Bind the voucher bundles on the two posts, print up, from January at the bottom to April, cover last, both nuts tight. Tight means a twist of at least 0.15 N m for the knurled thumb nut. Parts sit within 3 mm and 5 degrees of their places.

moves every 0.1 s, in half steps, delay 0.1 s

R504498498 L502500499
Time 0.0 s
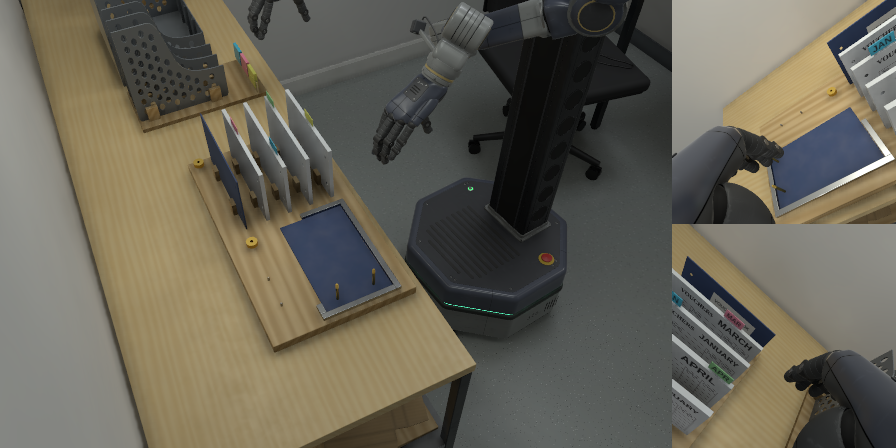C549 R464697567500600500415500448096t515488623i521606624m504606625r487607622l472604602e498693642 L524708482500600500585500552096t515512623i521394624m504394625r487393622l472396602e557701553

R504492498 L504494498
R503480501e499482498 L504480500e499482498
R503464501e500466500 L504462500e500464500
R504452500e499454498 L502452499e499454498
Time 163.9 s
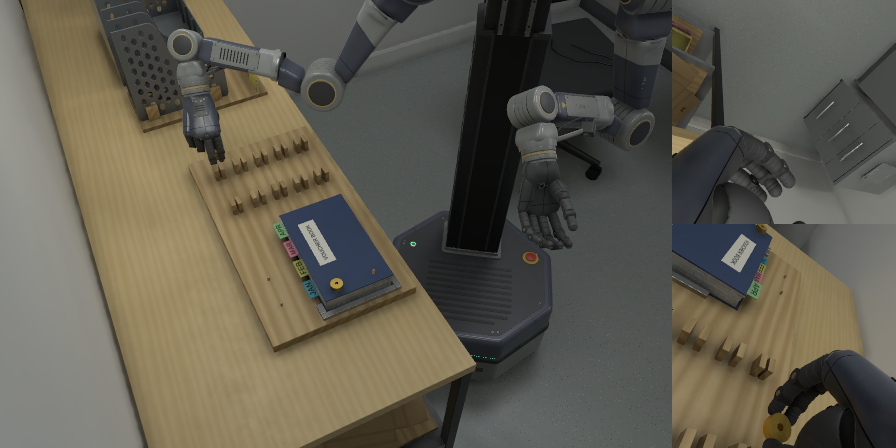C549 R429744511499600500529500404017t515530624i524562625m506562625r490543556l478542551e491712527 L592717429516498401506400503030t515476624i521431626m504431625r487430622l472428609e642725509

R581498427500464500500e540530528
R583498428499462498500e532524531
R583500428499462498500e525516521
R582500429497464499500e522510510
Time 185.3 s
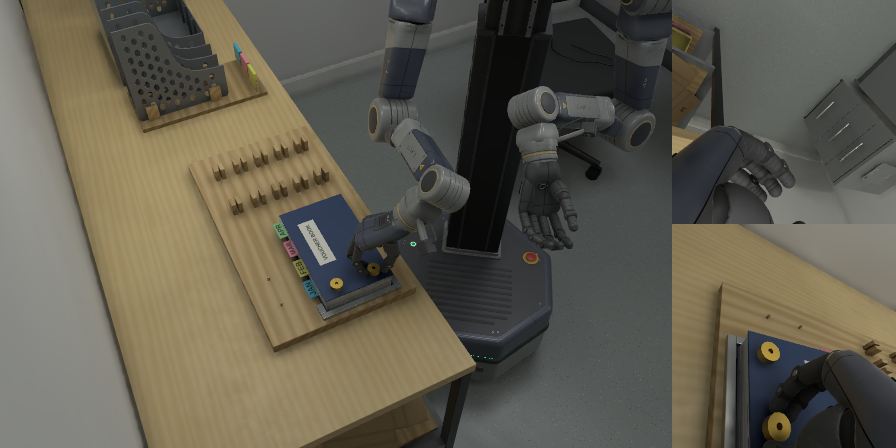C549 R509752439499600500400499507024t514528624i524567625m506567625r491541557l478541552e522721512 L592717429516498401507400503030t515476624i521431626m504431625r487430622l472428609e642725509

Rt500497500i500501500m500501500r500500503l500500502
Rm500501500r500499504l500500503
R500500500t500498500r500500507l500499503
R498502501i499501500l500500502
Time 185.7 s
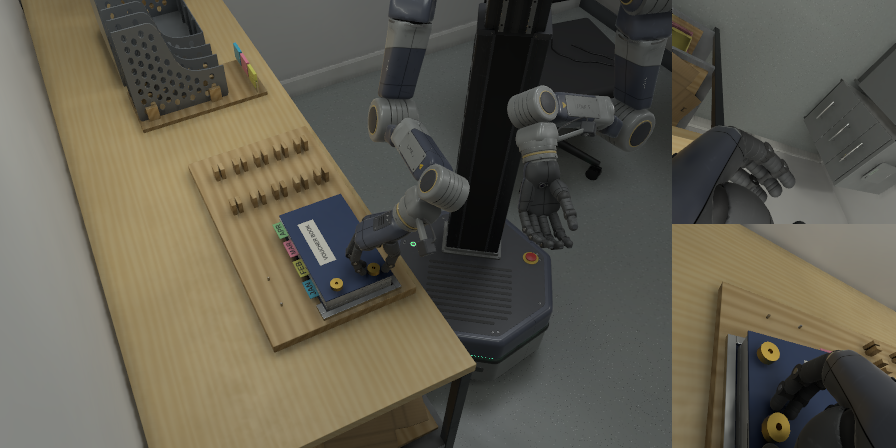C549 R509752439499600500400499507029t515525624i524569625m507569625r491540560l478541555e522721512 L592717429516498401507400503030t515476624i521431626m504431625r487430622l472428609e642725508

R499500503l500500502
Rr500500502
R501498502500502500500l501500502
R501500502500500500500t500499500l501499503
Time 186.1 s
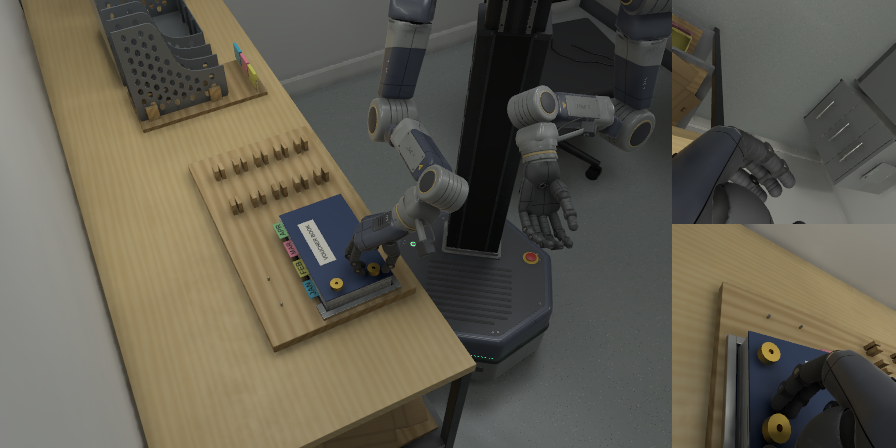C549 R509752439499600500400499507030t515525624i523570625m507570625r491540565l478540557e522721512 L592717429516498401506400503030t515476624i521431626m504431625r487430622l472428609e642725508

R501500502500466500500
R501500502499422498500l500499501
R500498504499398498500
R501496506500394500500
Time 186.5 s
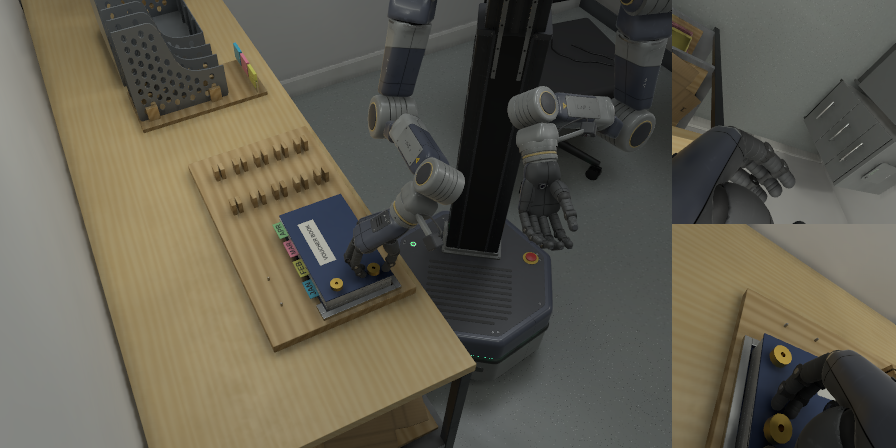C549 R509752439501600500405501470031t515524624i523570625m507570625r491540566l478539559e523724524 L592717428516498401506400503030t515476624i521431626m504431625r487430622l472428609e642725509

R502498504500398500500
R501498502498404501500
R500498500498406501500
R498498501498408501500
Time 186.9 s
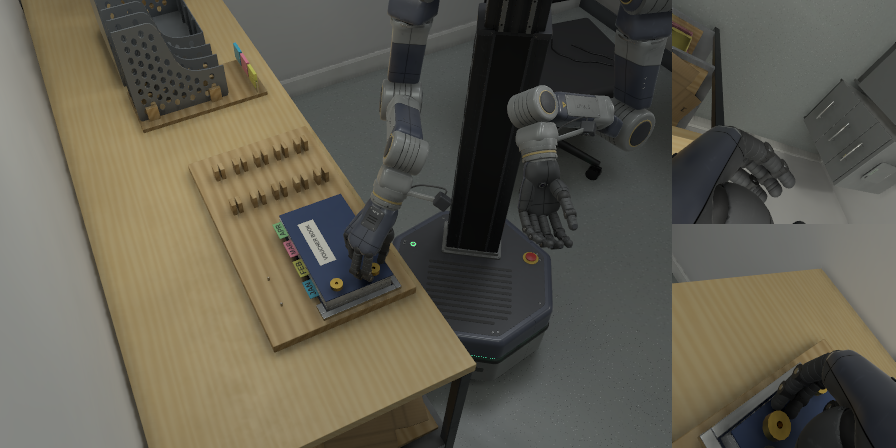C549 R509752439500600501451501413031t515524624i523570625m507570625r491540566l478539559e529726536 L592717429516498401506400503030t515476624i521431626m504431625r487430622l472428609e642725508

R499500503498408501500
R499500503500400500500
R498498501500392500500e437492459
R500498500499390498500
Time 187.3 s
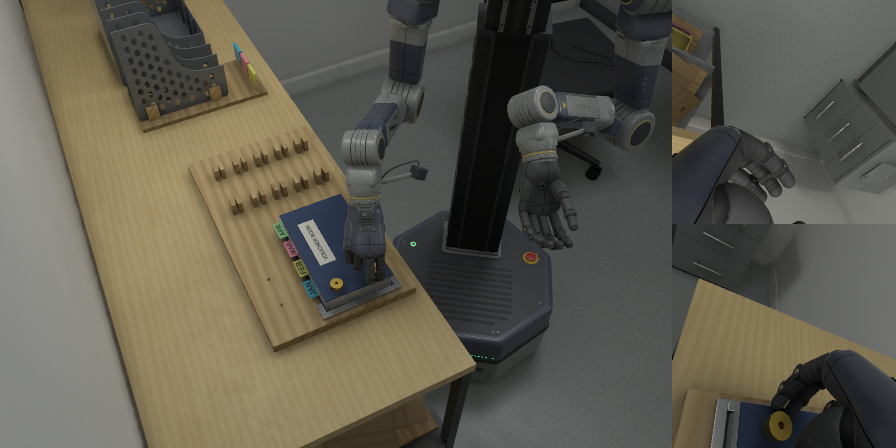C549 R509752439500600501521501402031t515524624i523570625m507570625r491540566l478539559e523725531 L592717429516498401507400503030t515476624i521431626m504431625r487430622l472428609e642725508

R501500502500388500500t500502500i500498500m500498500
R501498502500388500500t500505500i500496500m500496500
R501498502500388500500i500496500m500496500
R503498501500388500500t500504500i500496500m500495500
